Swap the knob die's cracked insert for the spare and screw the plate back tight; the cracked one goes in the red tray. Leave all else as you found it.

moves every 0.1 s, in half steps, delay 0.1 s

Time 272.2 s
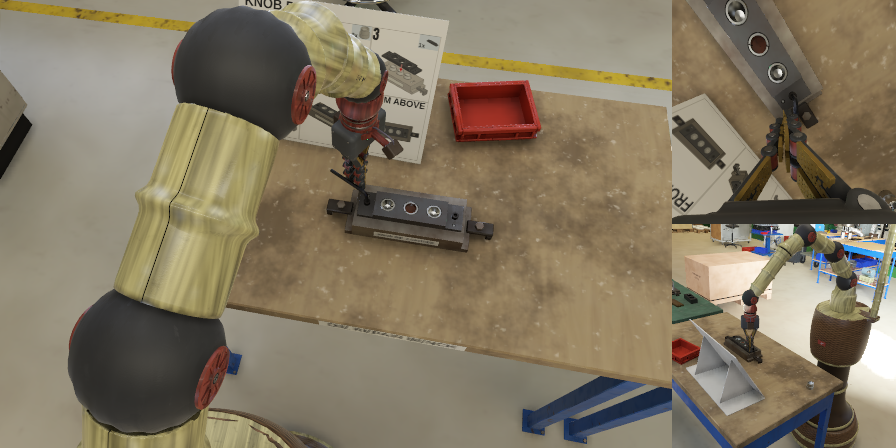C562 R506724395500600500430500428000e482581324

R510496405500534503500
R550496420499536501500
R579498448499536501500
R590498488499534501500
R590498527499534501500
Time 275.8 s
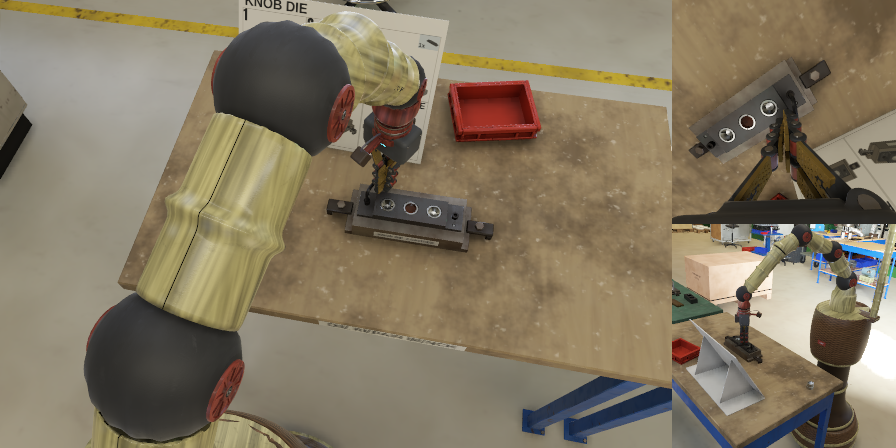C562 R520724395499600499426500568000e490584322

R405494496501536499500
R416494455501534499500
R441494426501534501500
R483496407500536503500
R521496407500536503500
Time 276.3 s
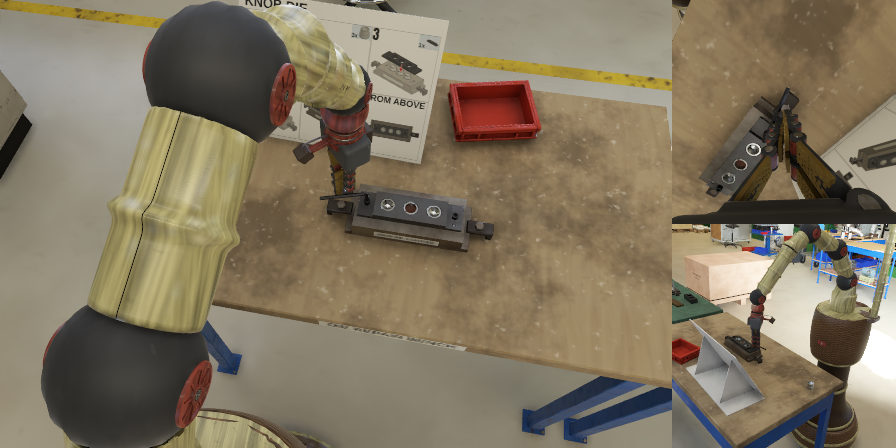C562 R501723388500600500451500587000e480578321

R558498429499536501500
R581498458499534501500
R592498501499534499500
R586498537499536499500
R556498572499536499500
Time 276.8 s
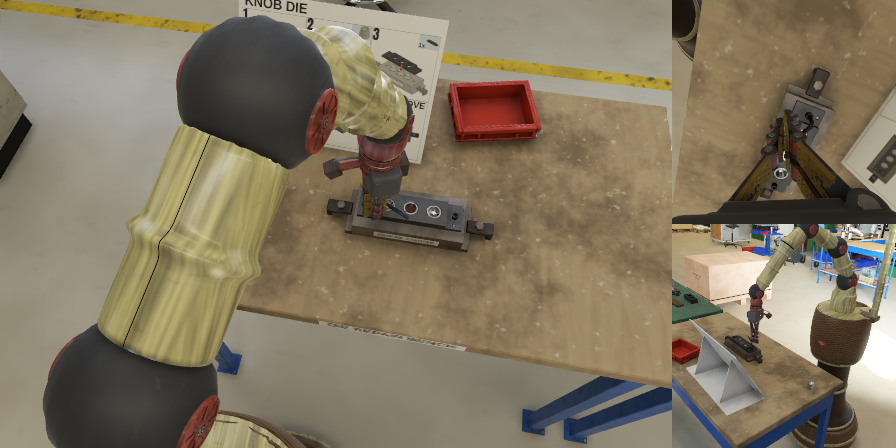C562 R518723378500600500479500598000e487575314

R523498587500536500500
R478496588501534499500
R443496573501534499500
R415494538501534499500
R404494500501536499500
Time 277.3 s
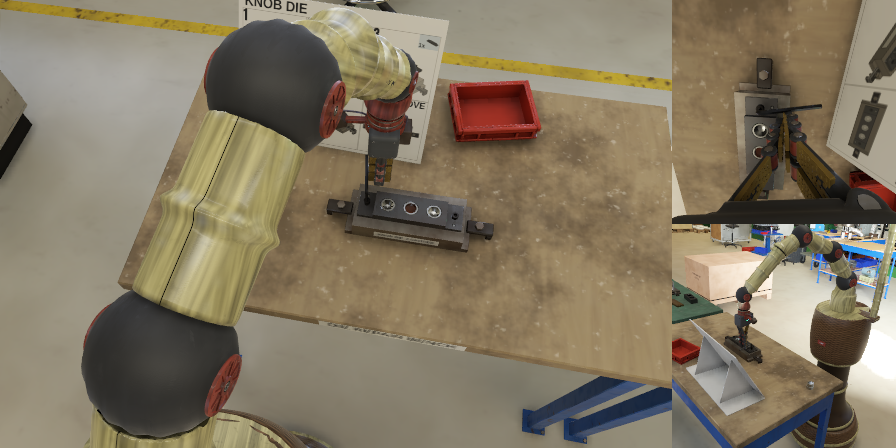C562 R517724397499600499510501599000e488585323

R417494460501536499500
R437496433500534500500
R472498419501530501500
R499498422501528501500
R525498433499524501500
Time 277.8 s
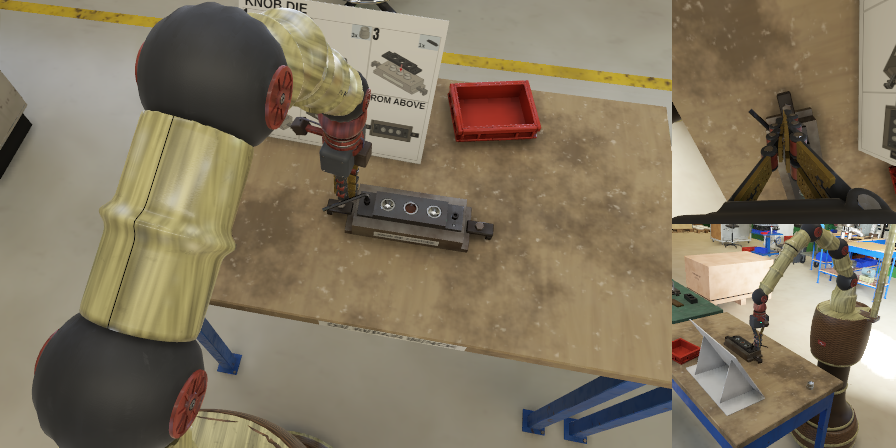C562 R501723385501600501538499592000e479577319

R538496448499522501500
R544496465499520501500
R546498477500518500500
R543498489499516499500
R541496497499514499500
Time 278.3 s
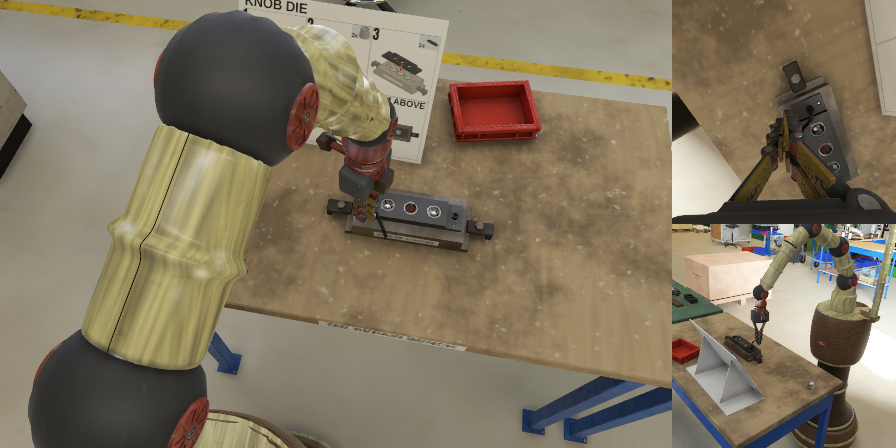C562 R511723375500600501555500584000e484574313

R535496503499512499500
R530496506500510500500
R519496506
hold
hold
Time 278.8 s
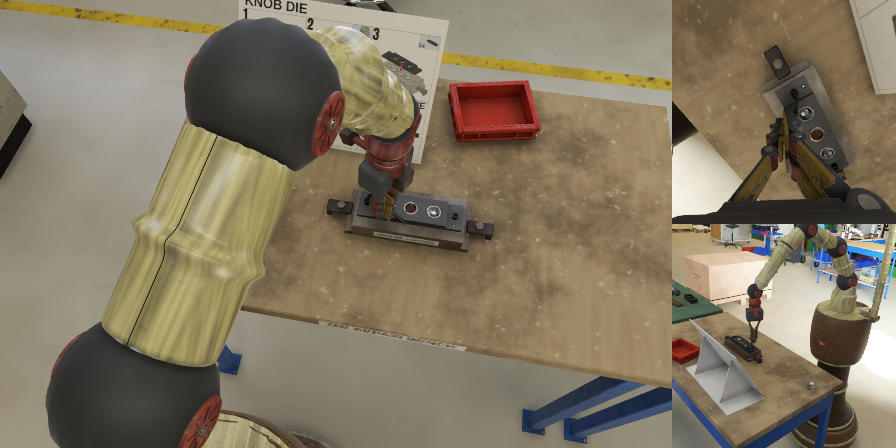C562 R519723377499600500561500579000e489576313

hold
hold
R494480492500502500522
R491462489
R491450495
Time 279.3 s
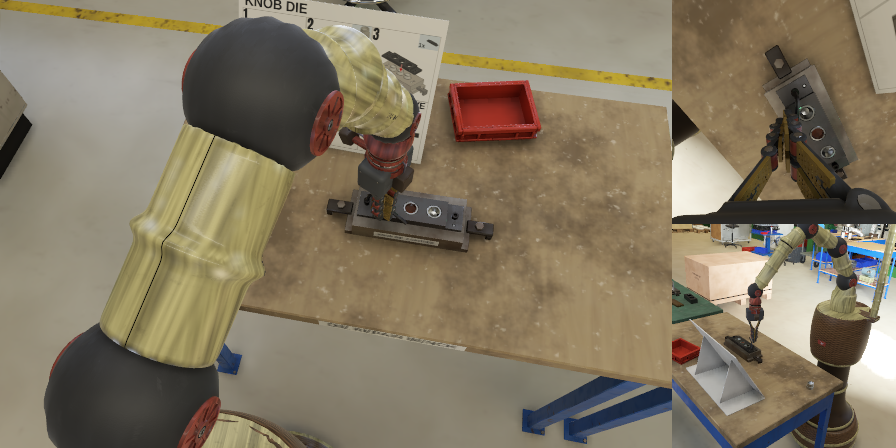C562 R518721376500600500562500579000e488575313

R496458504503502500500
R497476524507506504500
R496494537510508507500
R497512535509508505500
R498524523
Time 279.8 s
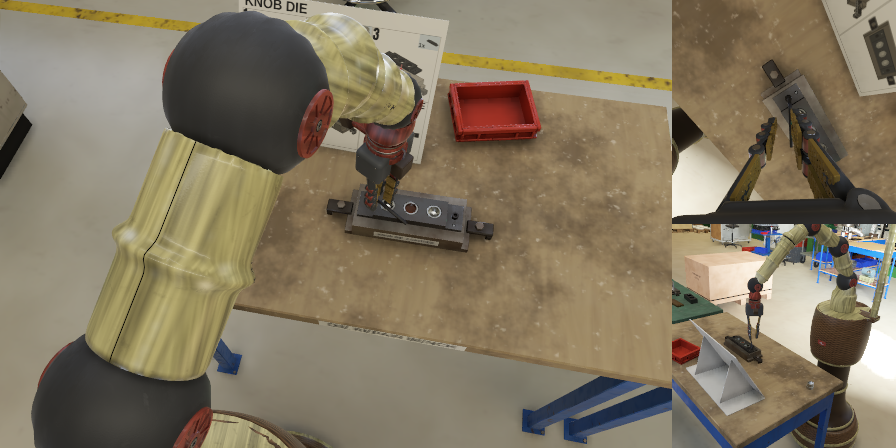C562 R517715381497600505565498576022e487571310

R497530509503502503500
R497528503
R499518499
hold
hold
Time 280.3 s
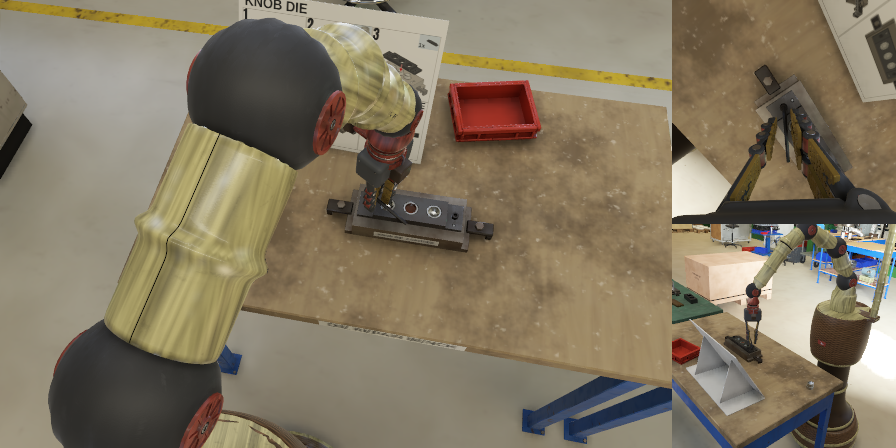C562 R517722383496600506566498575022e489576314

R499496499501500499478
hold
hold
hold
hold
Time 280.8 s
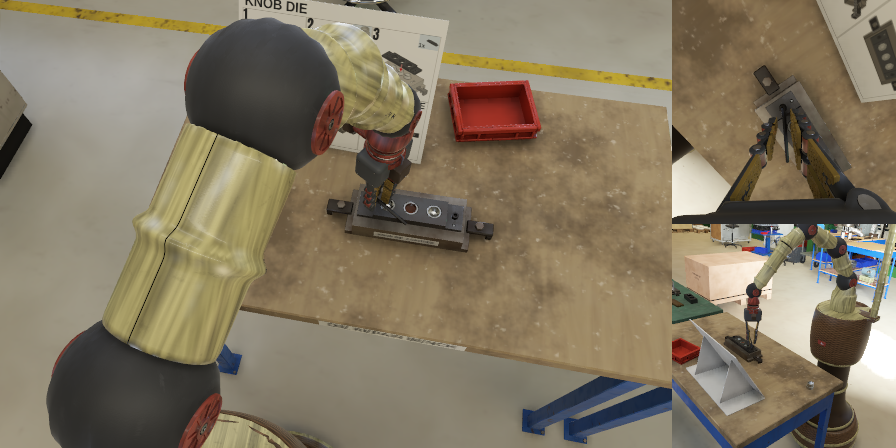C562 R517722383496600507566497575018e488576314

hold
hold
hold
hold
R498496496
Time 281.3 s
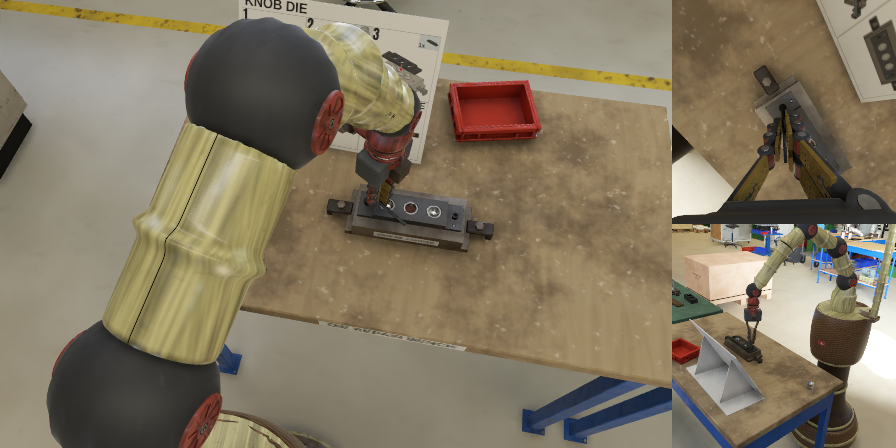C562 R517722383496600507566497575005e488576314

Re508498515
hold
hold
hold
R496496499491500495500
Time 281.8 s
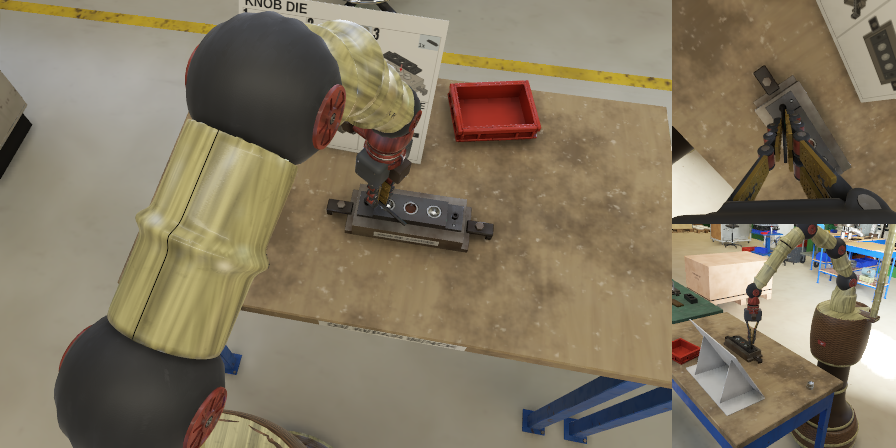C562 R517722383496600507566497575005e489575314

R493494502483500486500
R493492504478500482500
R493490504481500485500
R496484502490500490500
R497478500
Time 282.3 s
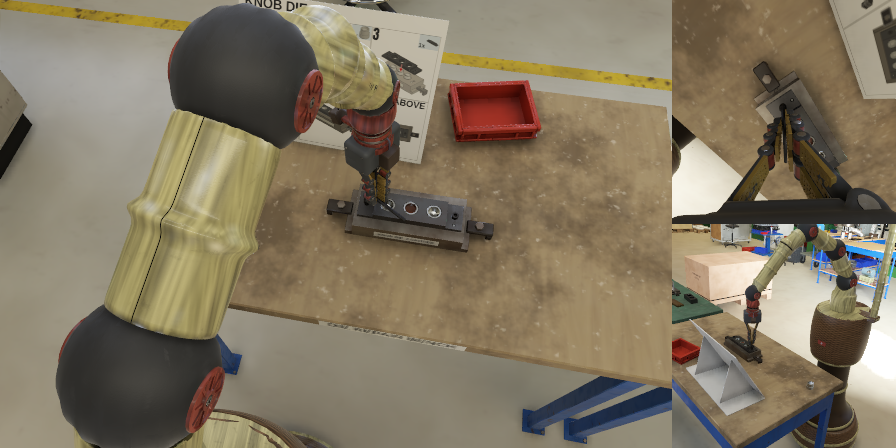C562 R516721385507600494566500575005e485577319

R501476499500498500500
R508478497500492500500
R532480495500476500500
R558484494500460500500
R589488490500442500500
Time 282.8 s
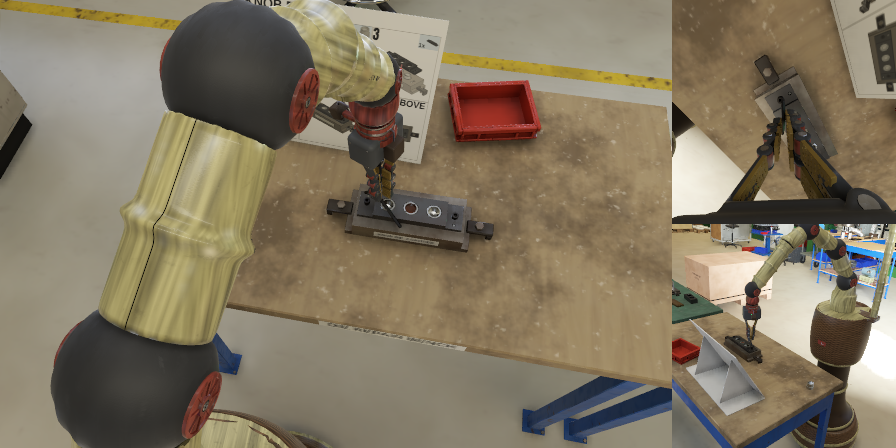C562 R519716384508599494558500582006e484575317

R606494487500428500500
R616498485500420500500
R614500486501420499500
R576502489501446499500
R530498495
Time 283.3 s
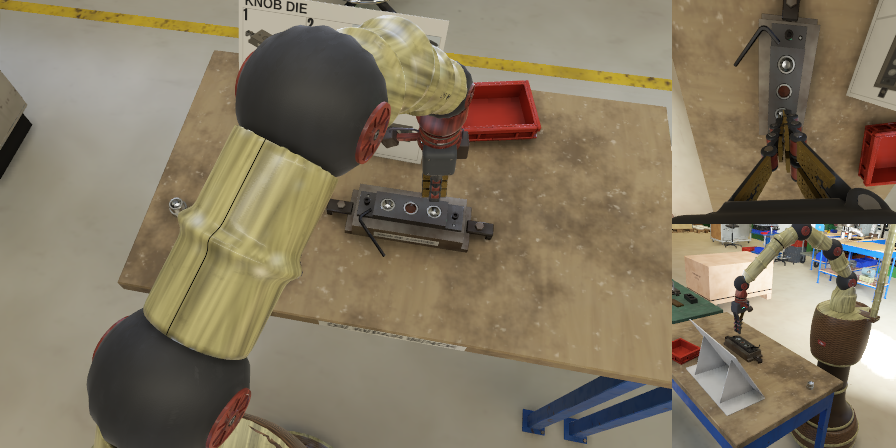C562 R546716382510600500499500600000e497578314

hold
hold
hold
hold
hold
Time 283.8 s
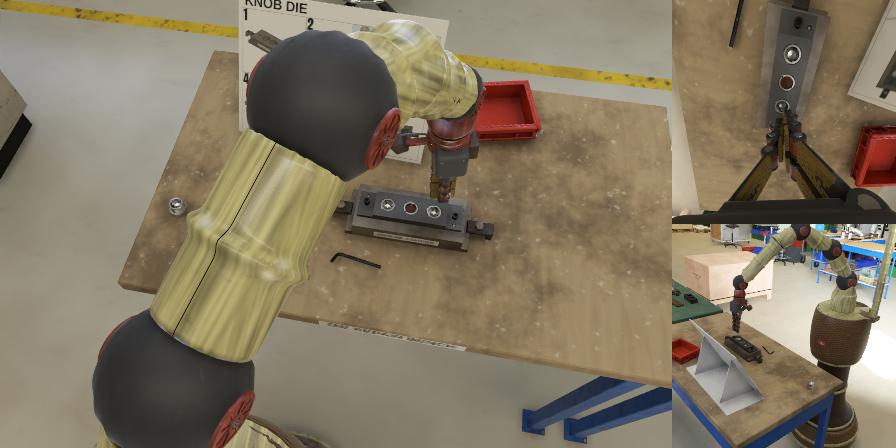C562 R548716382510600501495500600000e499578313

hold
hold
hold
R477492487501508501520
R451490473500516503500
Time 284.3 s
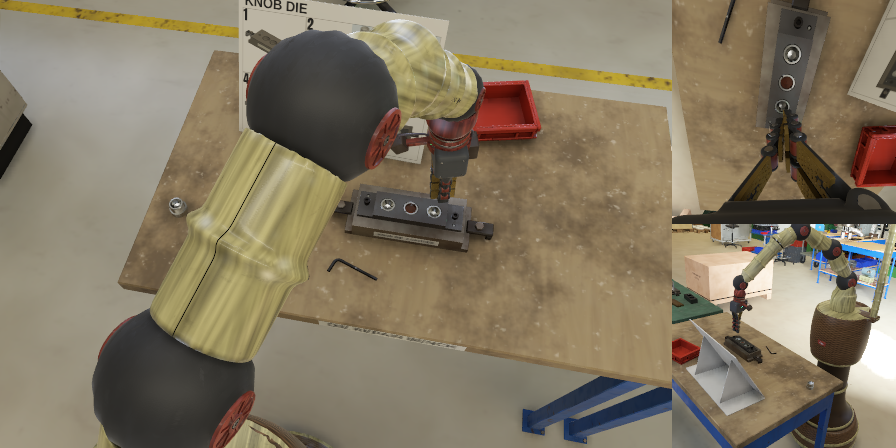C562 R547716381510599501496500600000e499578313

R422490460502524504500
R406496454500530506500
R399506450500532506500
R399514450500532506500
R401524448502534507500
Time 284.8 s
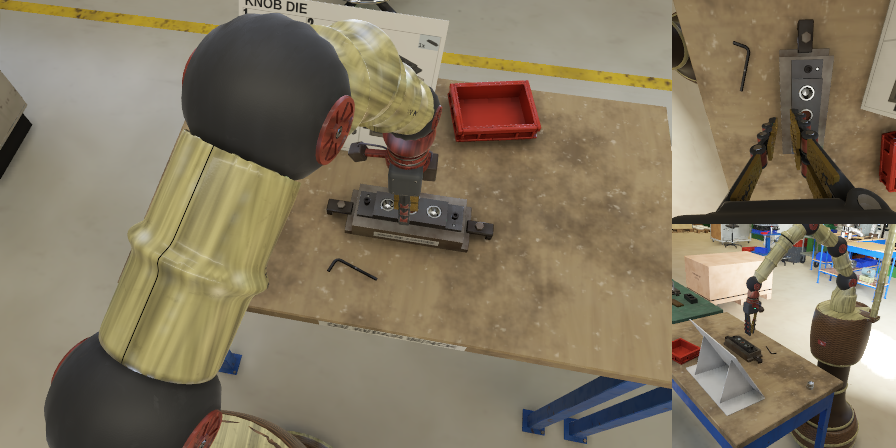C562 R527716371507600500519499598020e490571308

R404528451502534507500
R412540456502532507500
R425546463500530506500
R447546472500524506500
R467538483500516506500
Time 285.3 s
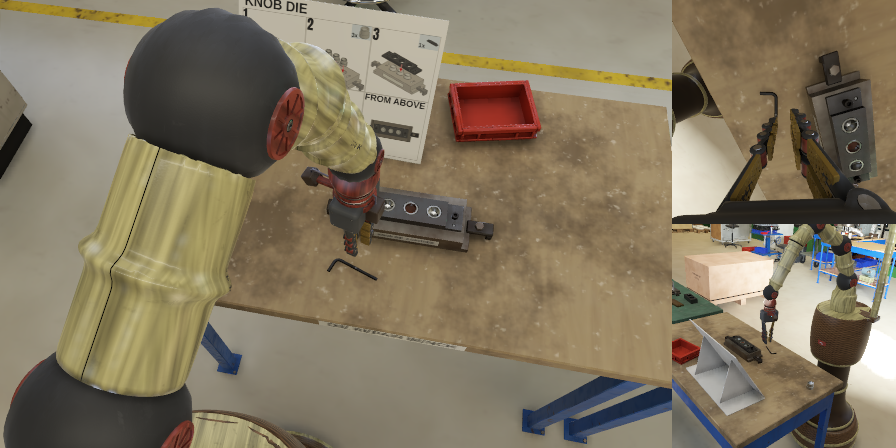C562 R505726361502600500545499589020e482569307

R485522489
hold
R500496497
R499496499500502500500
hold
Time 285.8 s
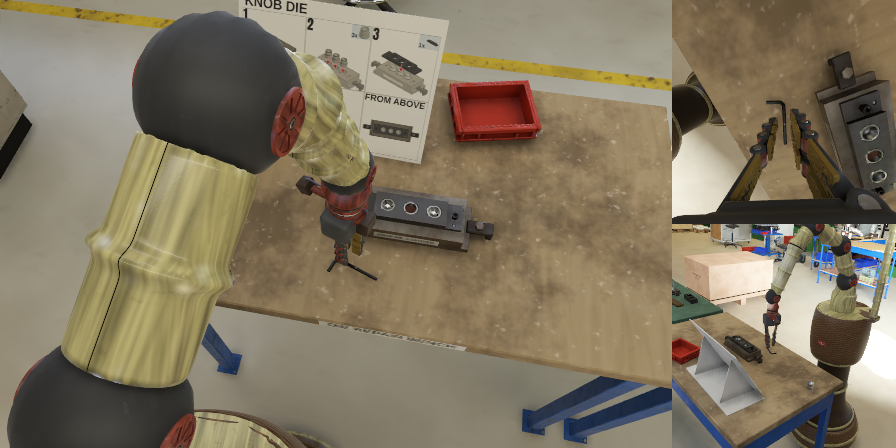C562 R502730359500600500550500587020e482571309

hold
hold
R500514497
R499532499
R499542499
R500536500503498500500
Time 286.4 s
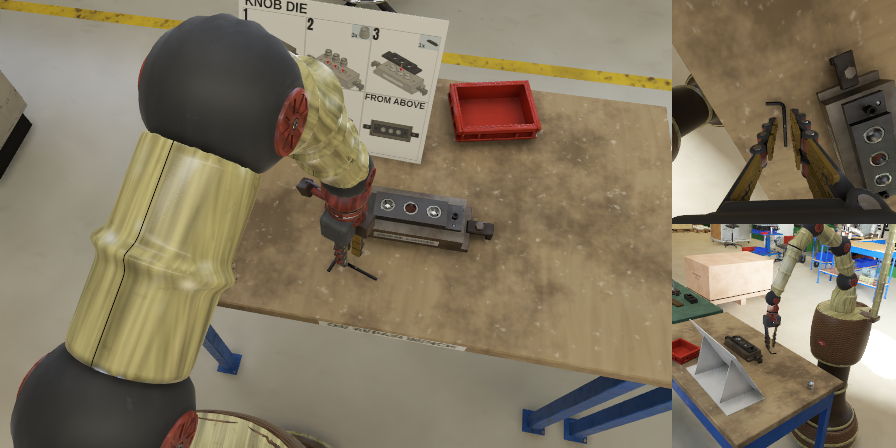C562 R502733359500600499550501586020e483573311

R500526497
R498518496
R499514499
R499512499
R500506500
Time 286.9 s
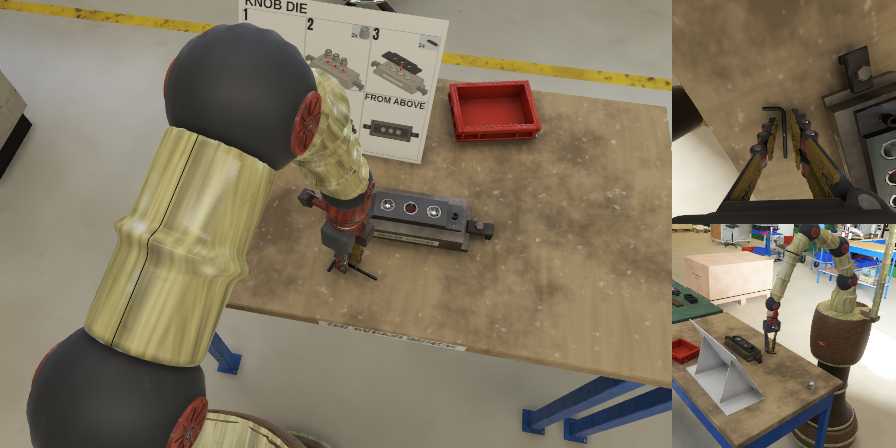C562 R502741359500600500550500587020e484578315

R499506499500500500500
R499506499500500500490
R500506497500500500490
R500506497500500500490
hold
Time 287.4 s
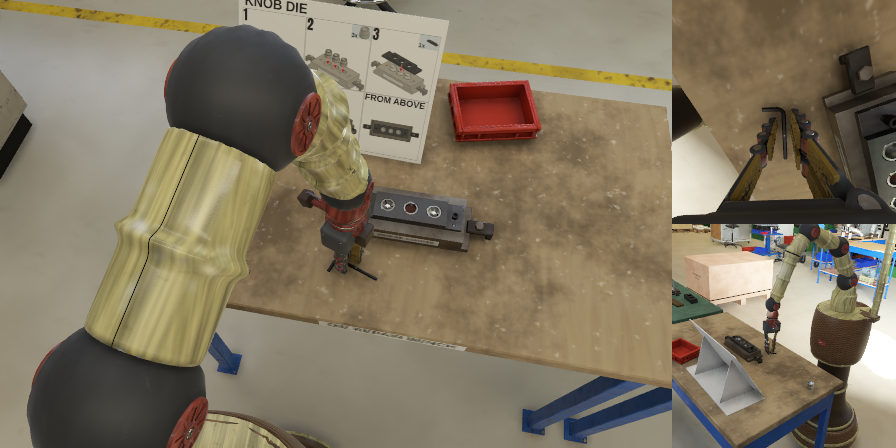C562 R502741359500600500550500587020e484579315

R500506497500500500492
R498504496500500500496
hold
hold
hold
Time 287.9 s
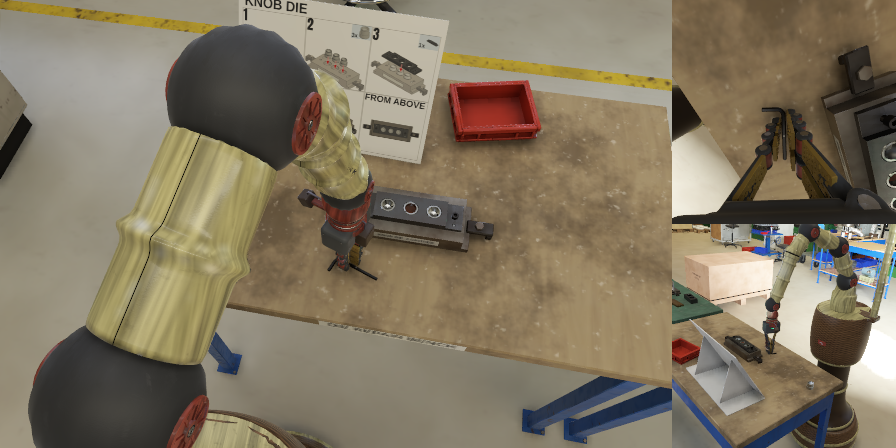C562 R502741359500600500549500587008e484579315

hold
R498504496500500500497
hold
hold
R501480499504500501500
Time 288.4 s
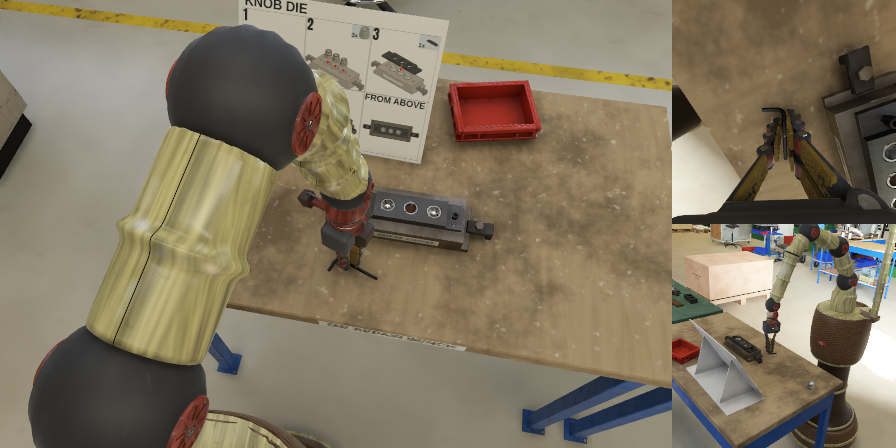C562 R502741359500600500549500587007e484579315

R506458500511496500500
R517442505524490498500
R523442505532486497500
R531448507535486497500
R536454509534486496500
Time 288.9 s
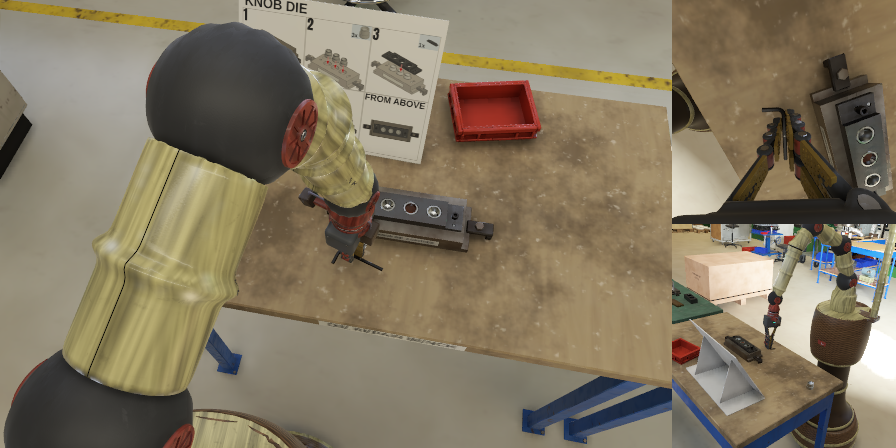C562 R505732360500599514544487589006e484571306

R537460510534486496500
R539464511534486496500
R543466513537484496500
R547466514537484496500
R551470515539484496500
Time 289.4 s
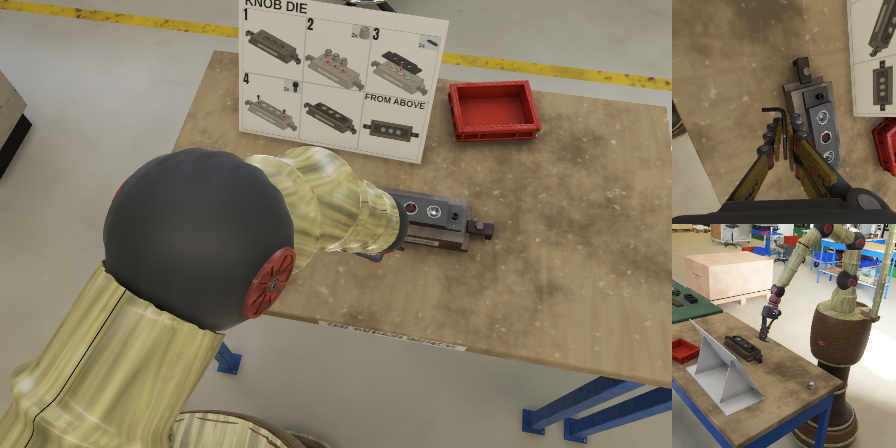C562 R514723364499590543533460586006e481576283

R554472515539484496500e511552456
R556478517541482497500
R559478519542482496500e544540494
R557482518541484494500e555540505
R559484516541484494500e571536517
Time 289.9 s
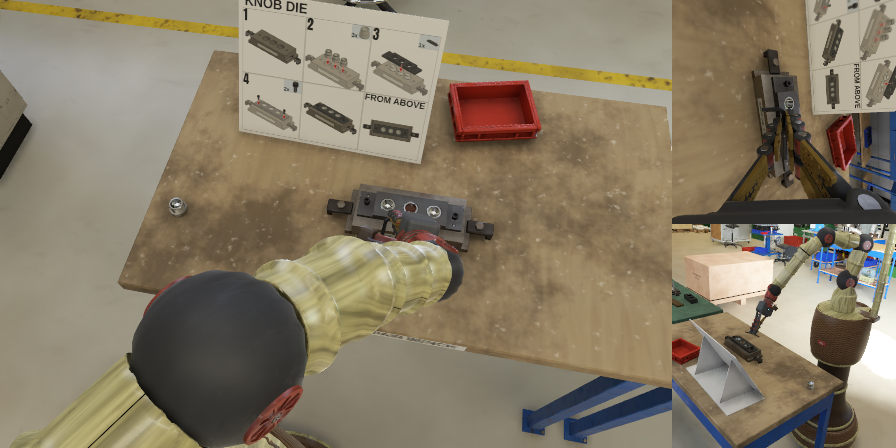C562 R528717368493571570520433571006e484589272

R557488515541484494500e580546520
R560490515542484496500e588552522
R559494516541484497500
R559498516541484497500
R556498517542484496500
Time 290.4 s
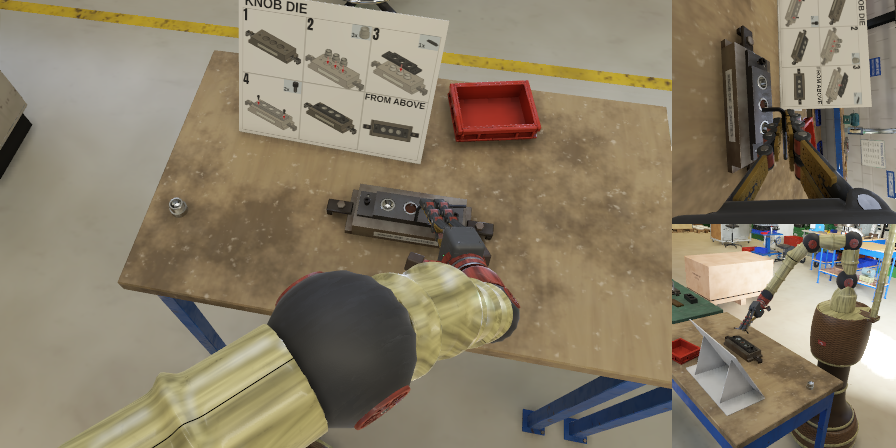C562 R543715373484544588509412546006e504600276

R556504514542484496500
R553508514539484496500
R546514513537486496500
R539516511534488496500
R527518506527490498500
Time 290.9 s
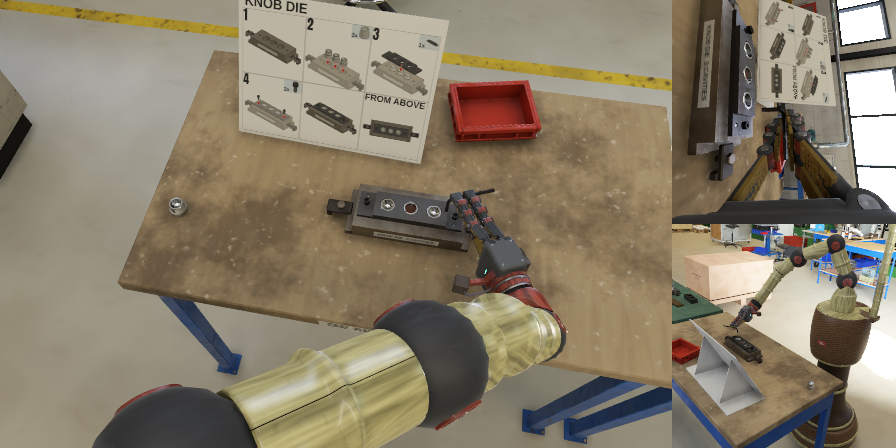C562 R558716377471513595501401514006e521625279

R519514504520492499500
hold
hold
R497496497501502499500
hold
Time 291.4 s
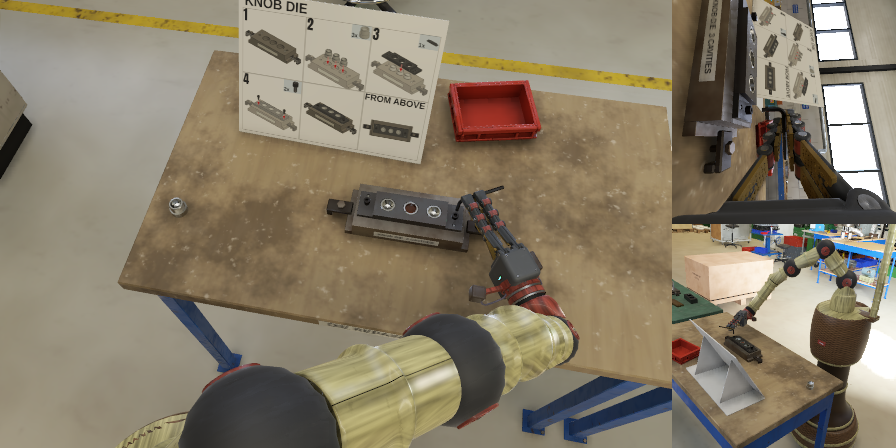C562 R563720378466500594500400500006e528639281

R499498499
hold
hold
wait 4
R496494499
hold
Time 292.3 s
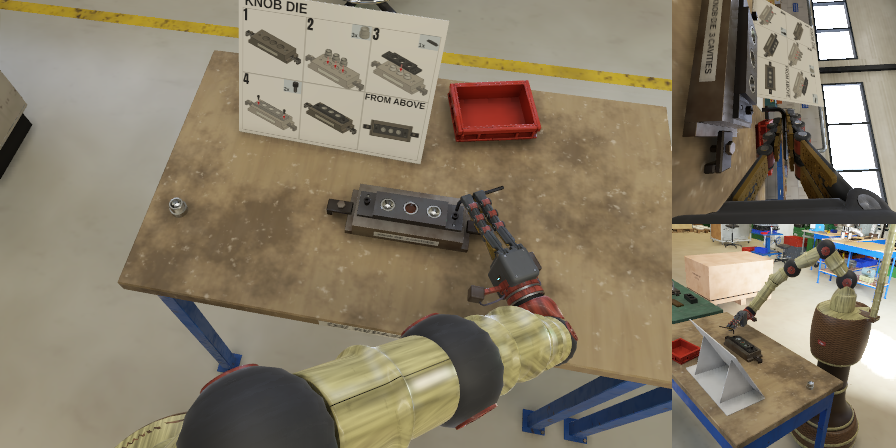C562 R562720378466500594500400500006e527639281

hold
hold
R500502494
R500508492
R500512492503502500500
R498510496
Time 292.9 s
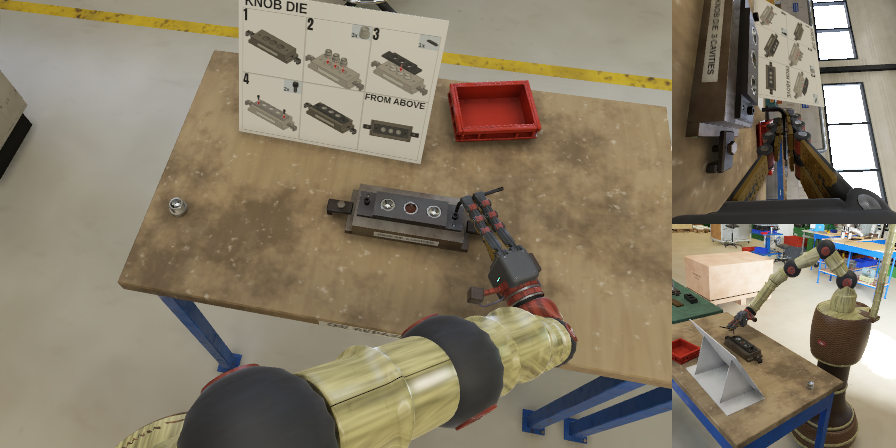C562 R562721377466500594500400500006e528640281

R497508497
R499504499
R497506497
R497506497
hold
